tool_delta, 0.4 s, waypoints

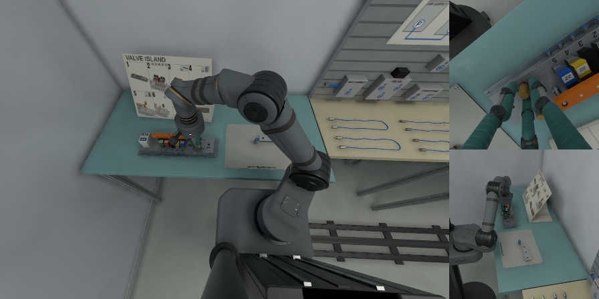R -126 594 352, -1 100 0, -99 -1 -10, 26. Base. Camera 646, 0 87 49, 100 0 0

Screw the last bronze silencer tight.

R500499503500501403500 B500500500
